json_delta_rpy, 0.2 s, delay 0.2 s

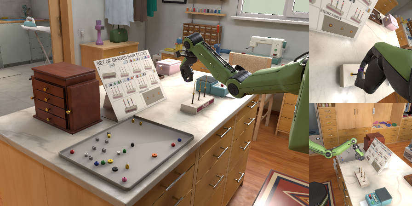R 586 -511 164, -27 -2 -96, 68 -71 -18, 2, tips 18 34 106, 18 57 108, 6 45 64, -10 42 58. Base. Camera 172 731 551, 40 -84 -36, -89 -44 4

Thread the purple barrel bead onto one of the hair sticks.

{"arm": {"position": {"x": -10.2, "y": -45.5, "z": 7.2}, "rotation": {"roll": -0.7, "pitch": -3.2, "yaw": -6.5}, "grip": 0.00}}
